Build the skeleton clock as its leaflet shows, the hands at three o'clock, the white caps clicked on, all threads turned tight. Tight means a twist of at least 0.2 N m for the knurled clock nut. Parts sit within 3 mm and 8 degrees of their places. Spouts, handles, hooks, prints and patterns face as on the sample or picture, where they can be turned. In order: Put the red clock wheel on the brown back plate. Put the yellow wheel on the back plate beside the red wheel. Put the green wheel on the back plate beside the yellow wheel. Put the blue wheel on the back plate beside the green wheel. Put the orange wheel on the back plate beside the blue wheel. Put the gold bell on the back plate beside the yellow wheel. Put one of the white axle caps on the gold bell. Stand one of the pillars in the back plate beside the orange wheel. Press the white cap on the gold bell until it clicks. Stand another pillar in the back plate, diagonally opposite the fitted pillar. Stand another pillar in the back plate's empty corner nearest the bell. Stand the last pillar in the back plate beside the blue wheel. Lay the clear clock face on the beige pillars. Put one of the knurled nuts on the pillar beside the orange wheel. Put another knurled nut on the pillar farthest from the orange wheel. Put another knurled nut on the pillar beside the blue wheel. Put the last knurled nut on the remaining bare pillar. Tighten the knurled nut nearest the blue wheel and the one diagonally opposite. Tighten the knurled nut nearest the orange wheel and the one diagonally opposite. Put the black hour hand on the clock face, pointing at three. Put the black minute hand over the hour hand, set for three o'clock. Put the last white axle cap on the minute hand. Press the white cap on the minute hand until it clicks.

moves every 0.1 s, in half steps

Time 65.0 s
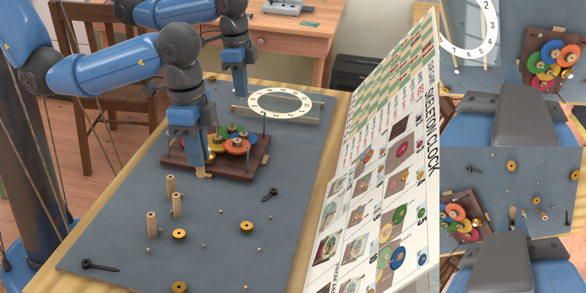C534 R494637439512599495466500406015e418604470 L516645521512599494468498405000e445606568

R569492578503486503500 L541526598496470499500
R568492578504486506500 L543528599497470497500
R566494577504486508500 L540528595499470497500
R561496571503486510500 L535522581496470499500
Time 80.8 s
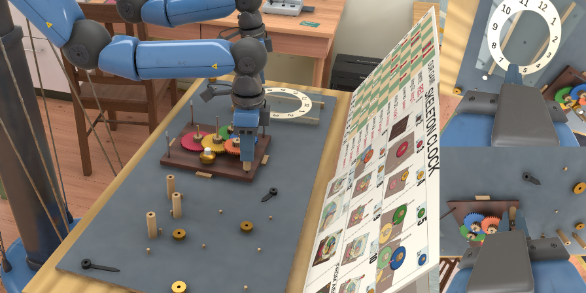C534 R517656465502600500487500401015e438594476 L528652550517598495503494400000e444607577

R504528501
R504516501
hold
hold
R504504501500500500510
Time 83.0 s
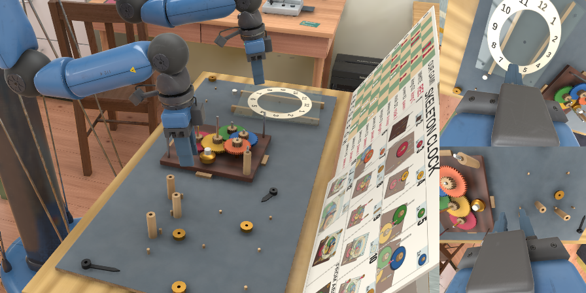C534 R484648451513599499487500401029e407609476 L528652550517598495503494400000e444607577

R445526476498500493500
R472526488498500493500
R491522495
R501516498
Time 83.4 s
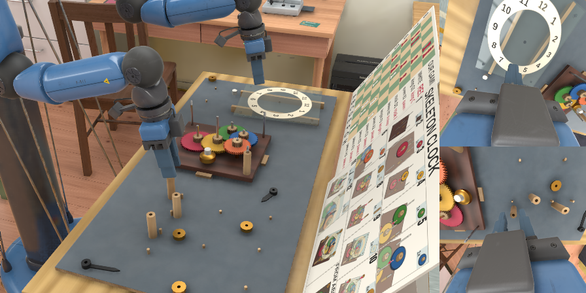C534 R477652448517598498487500401029e396611478 L528652550517598495503494400000e444607577

R504510501
hold
hold
hold
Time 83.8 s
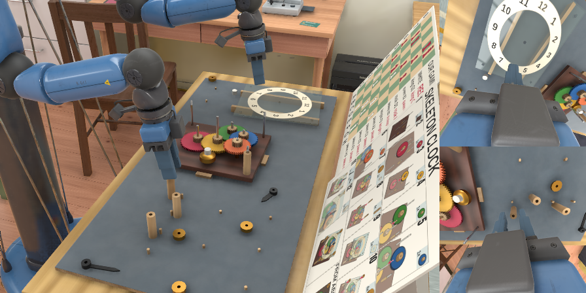C534 R477653448517599498487500401029e396611478 L528652550517598495503494400000e444607577

hold
hold
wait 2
R503522503
R501540503
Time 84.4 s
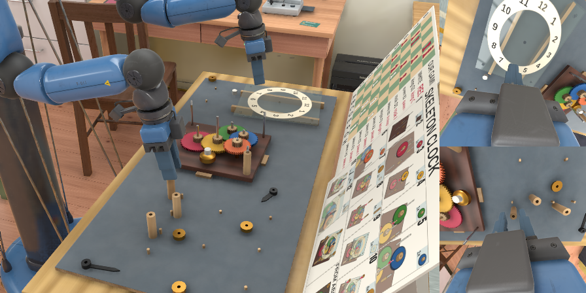C534 R477654448517599498487500401029e396611478 L528652550517598495503494400000e444607577

R502544501
R502536501
R504522501
R504508501
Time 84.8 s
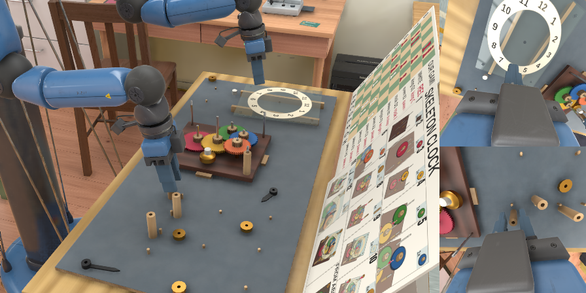C534 R477662448517599498487500401029e395611478 L528652550517598495503494400000e444607577

hold
hold
R501502503500500500471
hold
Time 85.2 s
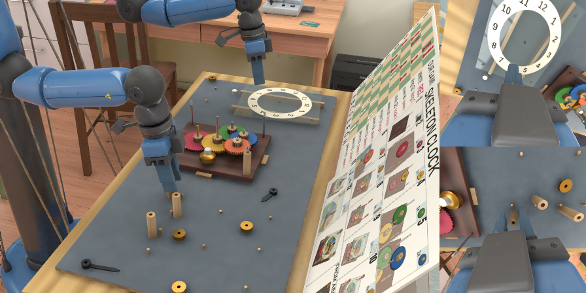C534 R477662448517599498487500401029e394611478 L528652550517598495503494400000e444607577

hold
hold
hold
hold
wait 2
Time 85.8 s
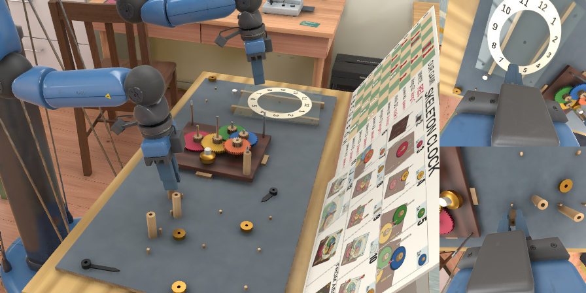C534 R477661448517599498487500401016e394611478 L528652550517598495503494400000e444607577

R504484508500496500500
R507466517500492500500
R507458545500490500500
R510456574499488502500
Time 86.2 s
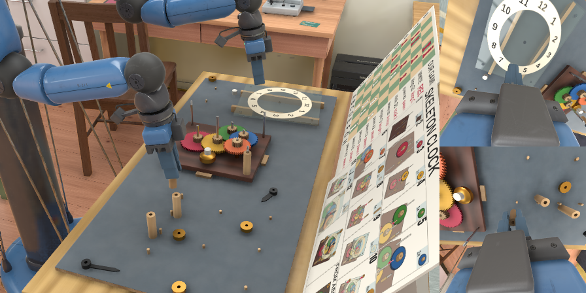C534 R478655453518598498492500400016e394611479 L528652550517598495503494400000e444607577

R511460593499488502500
R513468600502488501500
R512472602502488501500
R512472602502488501500
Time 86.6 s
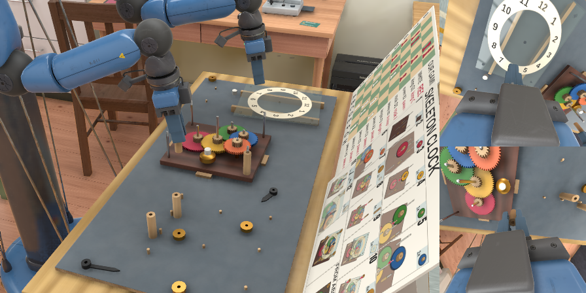C534 R480646475517598500501499400016e396611481 L528652550517598495503494400000e444607577

R512472602502488501500
R513472600502488501500
R513472600500488500500
R512474602500488500500
